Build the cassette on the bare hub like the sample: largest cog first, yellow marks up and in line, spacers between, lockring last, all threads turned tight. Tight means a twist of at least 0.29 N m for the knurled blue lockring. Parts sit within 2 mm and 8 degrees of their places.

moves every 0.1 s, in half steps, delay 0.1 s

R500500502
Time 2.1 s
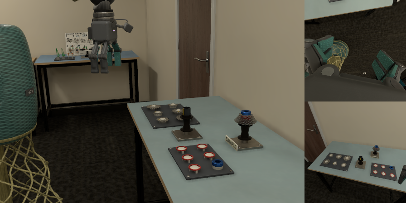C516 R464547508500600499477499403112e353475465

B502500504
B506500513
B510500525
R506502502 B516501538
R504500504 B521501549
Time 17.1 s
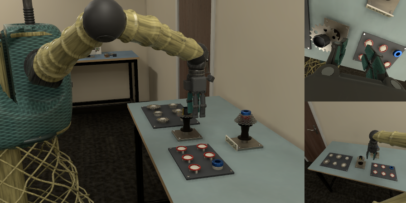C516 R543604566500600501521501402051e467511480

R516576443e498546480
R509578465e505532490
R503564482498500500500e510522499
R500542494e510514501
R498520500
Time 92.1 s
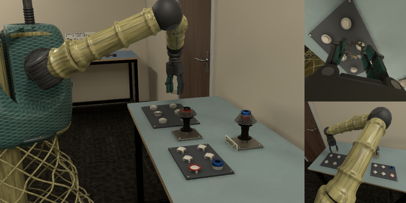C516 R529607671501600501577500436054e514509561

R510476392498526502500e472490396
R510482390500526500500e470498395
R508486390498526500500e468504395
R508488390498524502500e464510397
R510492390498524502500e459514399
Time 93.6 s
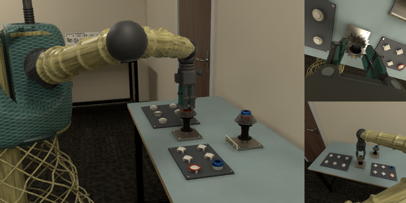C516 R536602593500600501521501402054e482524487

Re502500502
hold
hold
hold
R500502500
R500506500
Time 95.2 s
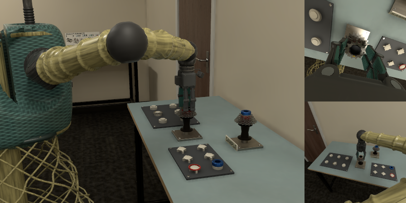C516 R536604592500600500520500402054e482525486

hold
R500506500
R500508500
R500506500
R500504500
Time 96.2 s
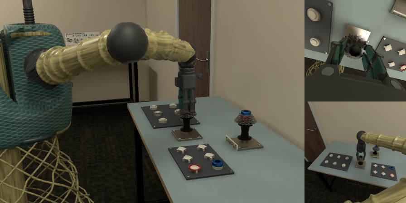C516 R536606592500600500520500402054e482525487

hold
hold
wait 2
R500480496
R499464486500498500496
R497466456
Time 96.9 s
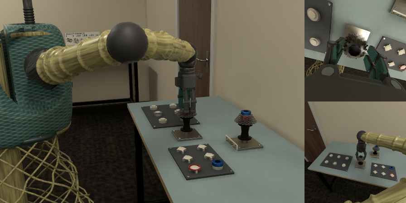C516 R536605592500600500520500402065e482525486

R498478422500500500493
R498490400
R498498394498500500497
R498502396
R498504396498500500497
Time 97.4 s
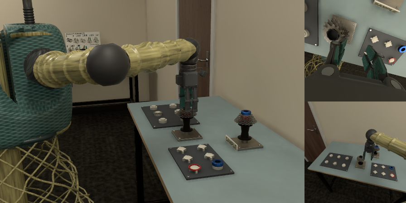C516 R535599571501600501521501402055e468540471

R498508396
R500510394
R500516396e440596473
R498518396e441576480
R496524397e439568481
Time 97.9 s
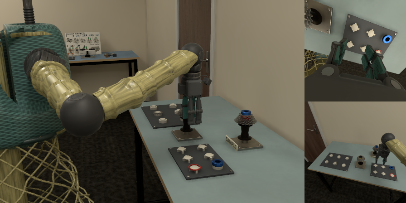C516 R535601542501600502521501402052e450571459

R497532402e445566488
R497544406e446564492
R496554413e448558494
R497566432e456546497
R500570452
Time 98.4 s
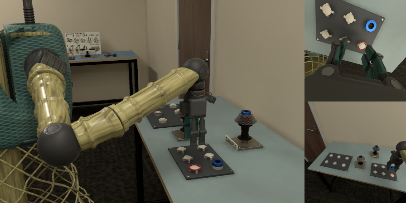C516 R534612516500600501521501402052e434589456

R500558474e474506494
R497542492e481486491
R496518502e490484493
hold
hold
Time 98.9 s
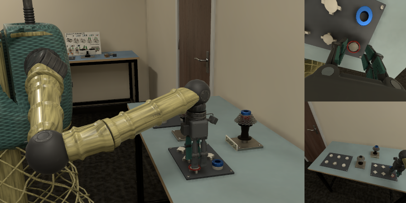C516 R534626508500600501521501402052e428590455

hold
hold
hold
hold
hold
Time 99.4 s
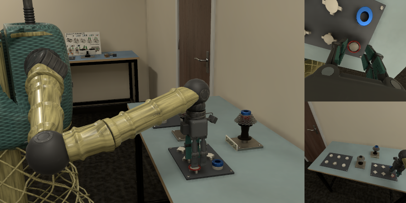C516 R534625508500600500521500402052e428590455

hold
hold
R500504500
R500506498
hold
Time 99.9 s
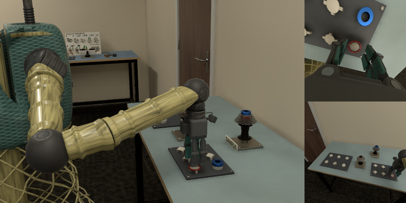C516 R534625509500600500521500402052e428590455

hold
hold
R500514500500500500495
R498526500
R498528500
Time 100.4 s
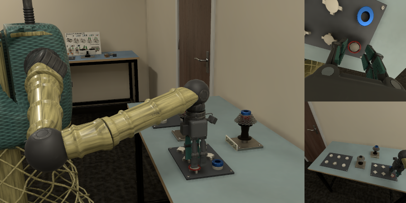C516 R534627509500600500521500402051e428590455

R500522500
R500512500
hold
hold
R498496504498500500481
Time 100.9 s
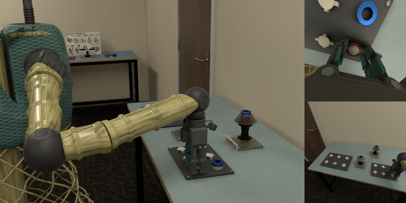C516 R534632508500600500521500402047e427591454

hold
hold
hold
hold
hold
hold
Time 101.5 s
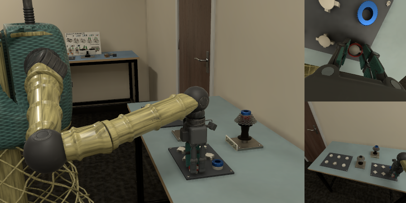C516 R534632509500600500521500402038e427590454

hold
hold
R500498502
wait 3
R498478502
R500454506
R501432518e520492503
R499420536
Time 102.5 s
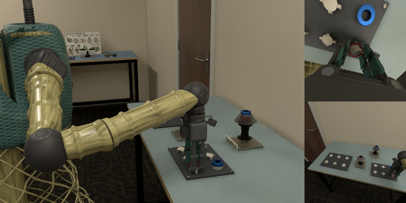C516 R534627509500600500521500402038e428589454

R498420558
R498428578
R499442594
R500454602
R500464606502500500500
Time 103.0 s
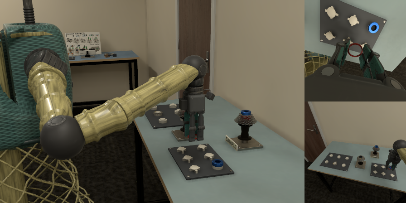C516 R534607525500600499521499402038e440578456

R500474608
R500482608
R502486608
R502492608
R502496606
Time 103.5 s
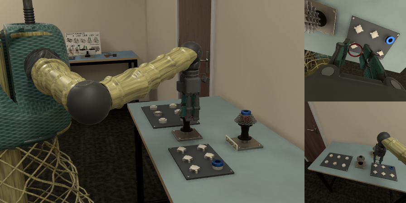C516 R535600554500600499521499402038e458557463

R502500602
R505502599
R505506595
R503506589
R499510568
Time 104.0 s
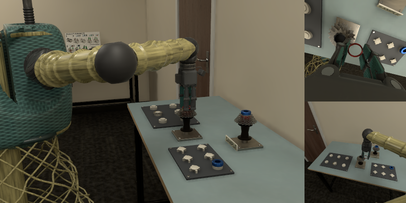C516 R535600582500600499521499402038e476535478

R499512542
R501510518
hold
hold
hold
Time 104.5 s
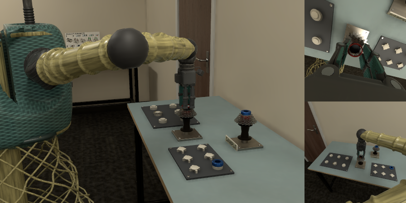C516 R536602592500600500521500402038e482529485

hold
hold
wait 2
R498502502
R498506502
R500508500
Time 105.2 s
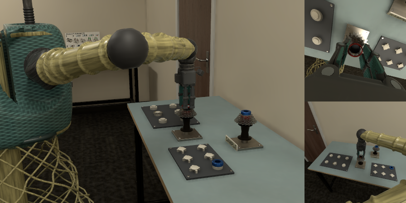C516 R536602592501600500521500402038e482530485

R500508500
R500506500
R498504502
R498504500
R500502500
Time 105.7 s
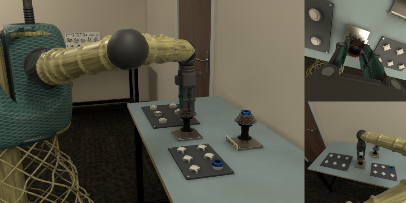C516 R536604592501600500521500402038e483530485

R500500500500500502500
hold
hold
R498500500500500500511
hold
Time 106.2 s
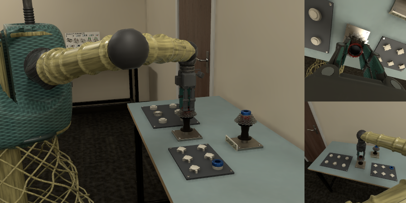C516 R536604592500600500521500402038e483530485

hold
hold
hold
hold
R495482510500506500500
R490468523500514500505
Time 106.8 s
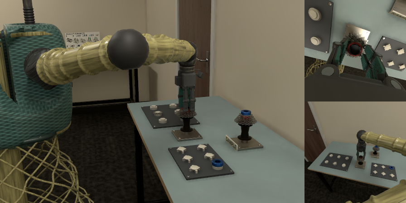C516 R536604592500600500521500402049e483530485

R478470553500524500500e520472530
R464482580500532500506e534462551
R457494595500536500500e541452567
R454498599500538500504e544450580
R454502599500538500500e544454584
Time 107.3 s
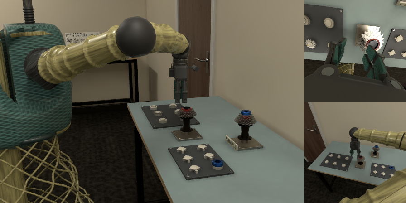C516 R529599608500600500497500400058e489521496

R454506601500538500500e543456589
R454512601502538502500e539458593
R454518599502538502500e537462595
R455524597502538500500e537470601
R457532593502536500500e534476603
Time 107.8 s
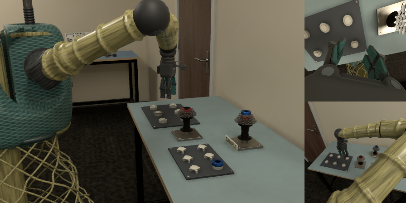C516 R517602635500600499461499408062e501508521

R459546587502538500500e532486603
R464560582502538500500e532498603
R471572562502538500500e529512588
R481574543502536500500e525520568
R490562523502532500500
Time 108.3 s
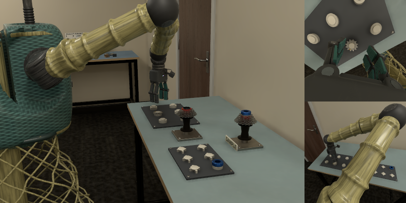C516 R507616657500600499432500427062e510505549

R495546508502524500500
R498524502502514500500
hold
hold
hold
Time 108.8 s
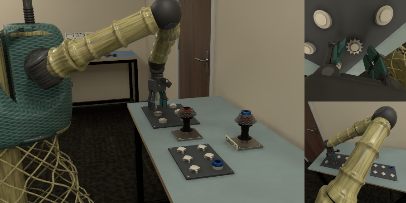C516 R505626660500600500419500441062e513508556

hold
R502512502500500500497
R502524502500502500500
R502526502
R500520500e506514506
R498512500
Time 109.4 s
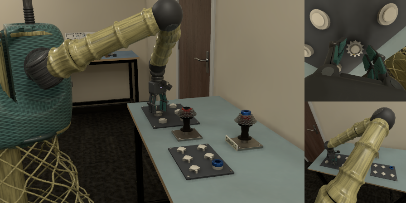C516 R506630661500600500419500442059e514510558

hold
hold
R500500500500500500482
hold
hold
hold
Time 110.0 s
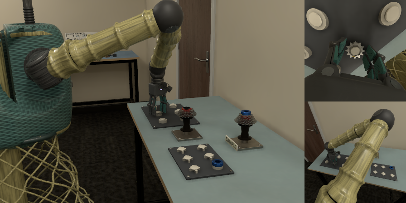C516 R506631660500600500419500442059e514511558

hold
hold
hold
hold
R500478500500494500500
R500452498500486500500e489482481
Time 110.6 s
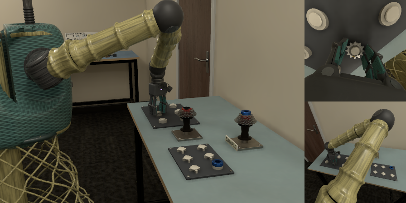C516 R506632660500600500419500442050e514511558

R505428486500476500500e483476459
R514416469500468500500e477478438
R524418448500464500500e470482416
R531428430498462500500e469494403
R538442419498462500500e468508397
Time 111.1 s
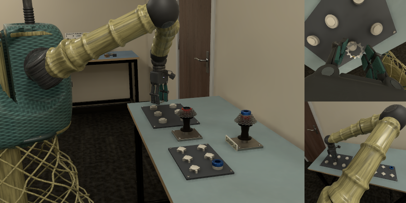C516 R509613654500600501435501424050e508505544

R543456411498462500500e466518393
R543470405498462500500e466528395
R544478401498462500500e463532401
R546486399498462500500e461540403
R546490401498462498500
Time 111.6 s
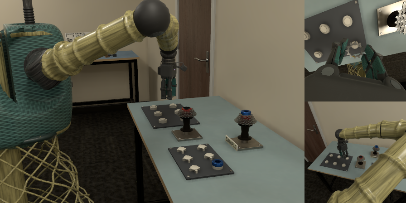C516 R520602629500600500467500406050e499511515

R546494399498462498500
R546496401498462500500e456548416
R543502405498462500500e459552427
R540508415498464500500e464546441
R529512438498468498500
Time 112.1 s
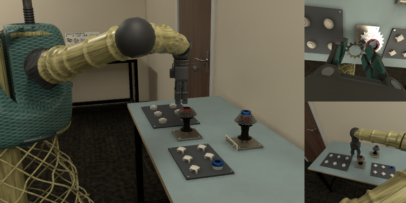C516 R532600602500600501502501400050e487524492

R517514461498476498500
R507510482498486500500
hold
hold
hold
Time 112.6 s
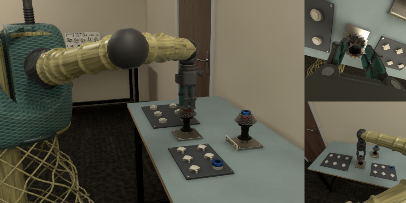C516 R536602592500600500521500402050e483530485

hold
R500502502
R500506502
R500506500
R500504500500500498500
R500502500
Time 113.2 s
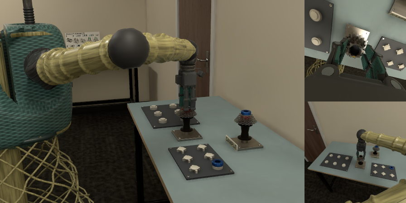C516 R536604592500600500521500402050e483530486

R500502502
R498502504
R496502502
hold
R498502498
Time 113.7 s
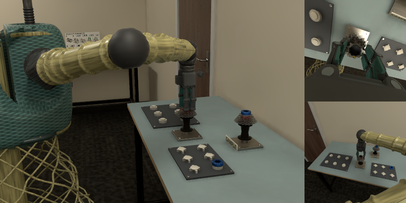C516 R536604593501600500521500402050e483530486

hold
R500502500
R502502502
hold
R502502500500500500500
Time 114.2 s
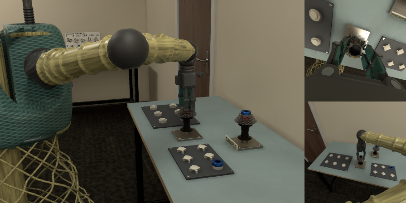C516 R536604593500600500520500402050e483530486

hold
hold
hold
R500500500500500500500
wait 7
R500500500500500500511
hold
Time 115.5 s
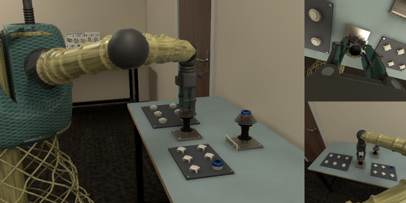C516 R536604593500600500520500402050e483530486

hold
R498498502
hold
hold
R500496500500498500500
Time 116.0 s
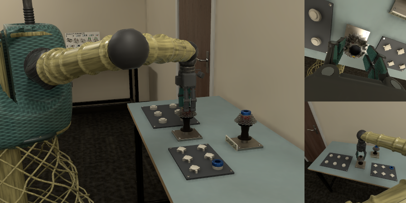C516 R536604592500600500520500402062e483530485

R503486492500492498500
R505474480500482498496
R512476453500470500500
R518484425500460500497
R521492407500454500500
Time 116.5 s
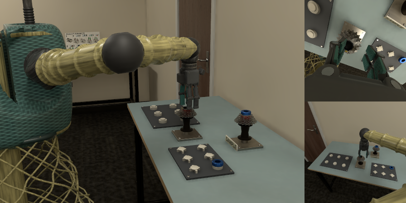C516 R538600585500600500537500407056e479532482

R523498401498454500497
R523500401498454498500
R523502403498454498497
R523506401498454500500
R524510399498454500500
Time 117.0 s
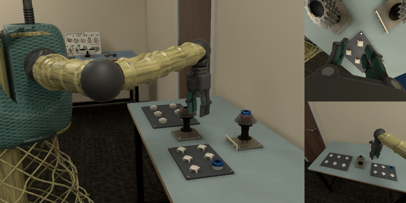C516 R544600558500600501573500432049e465547468

R523514401498454498500
R523516403498454498500
R521522403496454500500
R523530405496454500500
R521542411498454498500
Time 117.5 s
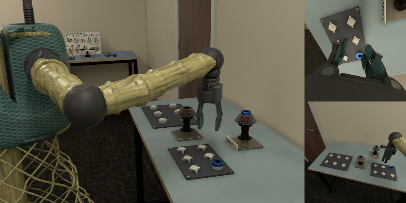C516 R550605531500600501595501469049e454563461

R518552421498456498500
R515562437498454498500
R511566457498454498500
R504556478498464498500
R498536496498472498500
